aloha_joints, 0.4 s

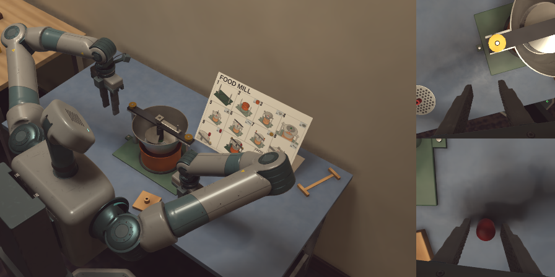R joints 111 29 -126 137 85 -59 104, 405 -134 25, 0 0 -100, 0 -100 0, 56. L joints 117 62 -94 131 -68 96 -110, 421 302 227, 0 0 -100, 0 -100 0, 47. Torso joints 621. Base. Camera -331 -862 1498, 51 46 -73, 70 -72 4
[2.039, 1.091, -1.639, 2.295, -1.180, 1.681, -1.921, 0.37, 1.944, 0.498, -2.201, 2.390, 1.478, -1.034, 1.810, 0.43, 0.621, 0.000, 0.000, 0.000]

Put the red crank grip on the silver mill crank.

[2.039, 1.091, -1.639, 2.295, -1.180, 1.681, -1.921, 0.37, 1.940, 0.496, -2.202, 2.389, 1.474, -1.034, 1.812, 0.12, 0.621, 0.000, 0.000, 0.000]
